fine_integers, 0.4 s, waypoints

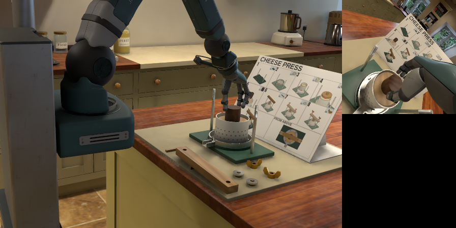R 572 136 158, 0 -2 -100, 97 25 0, 59, tips 15 9 124, 21 83 125, 4 83 126. Base. Camera -203 -934 530, 43 85 -30, 90 -44 4
57210,13565,15846,19167,24738,-156,5872,1544,926,12441,2121,8285,12541,379,8312,12553,0,0,0

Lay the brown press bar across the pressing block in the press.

56970,9670,22017,20127,23967,-150,6038,1544,895,12440,2114,8406,12535,379,8412,12553,0,0,2
